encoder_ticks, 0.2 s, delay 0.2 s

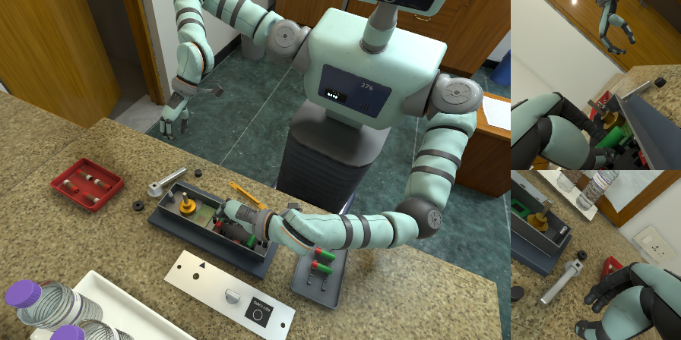R joints 67 110 -52 133 85 -67 86, 487 -351 111, 0 0 -100, 99 -15 0, 19, tips 13 24 104, 20 55 105, 6 55 105. L joints 78 25 -45 71 113 -52 -32, 610 -113 69, 8 -49 -87, -12 86 -50, 3, tips 13 -27 104, 13 -48 106, 6 -38 53. Torso joints 118. Base. Camera 852 72 646, -56 -27 -79, -52 85 8
2811,3298,1461,3559,3017,1286,3023,19,13,24,104,20,55,105,6,55,105,2939,2329,1530,2861,3333,1454,1685,3,13,-27,104,13,-48,106,6,-38,53,118,0,0,2048

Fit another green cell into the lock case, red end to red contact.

2812,3300,1461,3560,3018,1287,3022,19,13,24,104,20,55,105,6,56,105,2923,2327,1524,2859,3325,1473,1671,0,13,-27,105,13,-48,107,6,-38,53,118,0,0,2048
